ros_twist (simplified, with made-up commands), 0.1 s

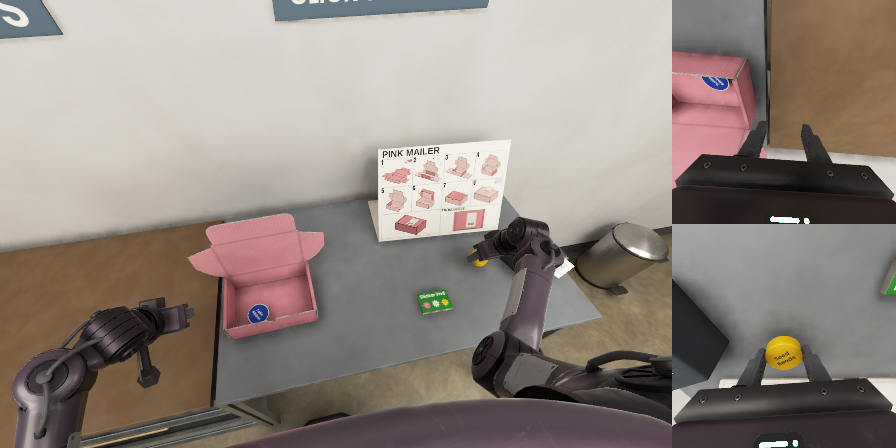R 496 -537 48, 30 1 -95, -3 100 0, 50. L 439 288 150, 49 2 -87, -3 100 0, 50. Base. Head -12 50. Camera 130 -18 771, 62 -13 -77, -20 -98 0

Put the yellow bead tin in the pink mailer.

right_twist: {linear: {x: -0.007, y: 0.235, z: 0.044}, angular: {x: 0.00, y: 0.00, z: 0.00}}
right_gripper: {position: 0.044}
left_twist: {linear: {x: -0.002, y: 0.005, z: 0.000}, angular: {x: 0.00, y: 0.00, z: 0.00}}
left_gripper: {position: 0.050}
cmd_vel: {linear: {x: 0.000, y: 0.000}, angular: {z: 0.00}}
head: {pan: 0.00, tilt: 0.00}
